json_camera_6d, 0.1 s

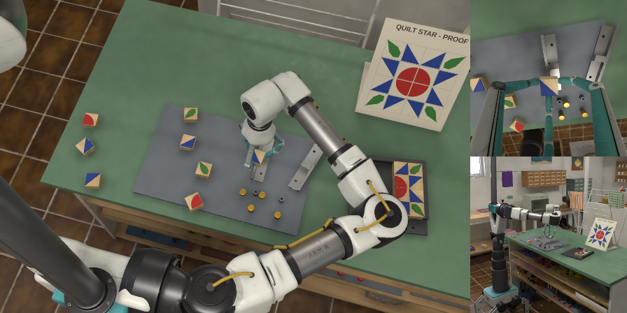R 58 -1 1371, 0 41 91, 58 74 -33, 40, tips 0 -27 199, 25 14 200, -21 12 199. Base. Camera 1333, 0 -41 -91
{"arm": {"position": [0.058, -0.001, 1.371], "rotation": [0.813, -0.529, 0.242, 0.582, 0.742, -0.333], "gripper": 0.040, "thumb": [0.000, -0.027, 0.199], "index": [0.025, 0.014, 0.200], "middle": [-0.021, 0.012, 0.199]}, "base": [0.000, 0.000, 0.000]}

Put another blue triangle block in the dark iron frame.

{"arm": {"position": [0.130, 0.002, 1.369], "rotation": [0.776, -0.577, 0.255, 0.631, 0.708, -0.317], "gripper": 0.025, "thumb": [0.000, -0.018, 0.197], "index": [0.017, 0.005, 0.197], "middle": [-0.017, 0.009, 0.197]}, "base": [0.000, 0.000, 0.000]}
